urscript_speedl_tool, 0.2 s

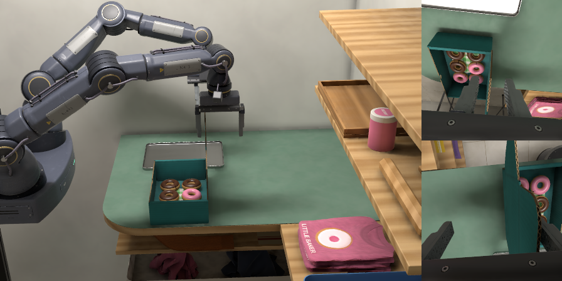R 10 728 1548, 0 100 0, -100 0 -2, 110. L -37 754 1822, 1 90 -43, 100 0 3, 35. Base. Camera 1000, -1 44 90, 100 2 0

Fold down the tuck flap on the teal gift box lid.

speedl(in_tool([0.003, 0.002, -0.001, 0.00, 0.00, 0.00]), a=5) # right
rq_move(1) # right
speedl(in_tool([-0.003, -0.002, -0.001, 0.00, 0.00, 0.00]), a=5) # left
rq_move(174) # left
set_base([0.000, 0.000, 0.00])
